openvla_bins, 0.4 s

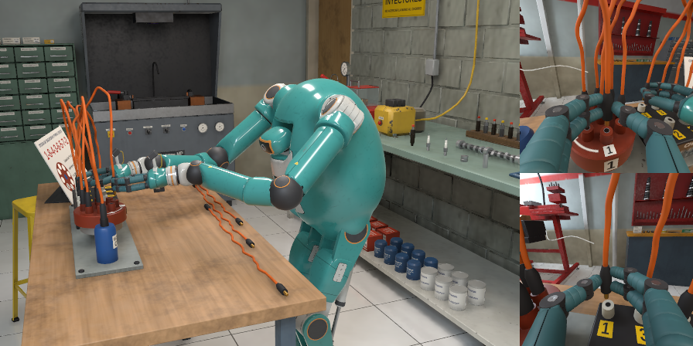R -550 29 1698, -86 24 -45, -50 -23 83, 10, tips 0 -14 144, 12 13 146, -12 12 146. L -415 30 1587, -99 13 -6, -9 -22 97, 10, tips 0 15 145, 12 -12 146, -12 -11 146. Base. Camera 595, -1 -97 -25

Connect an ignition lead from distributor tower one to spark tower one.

127 130 127 128 128 128 0 128 126 130 128 130 129 128 130 129 126 130 128 128 128 128 0 128 129 129 128 127 129 128 127 128 128 128 128
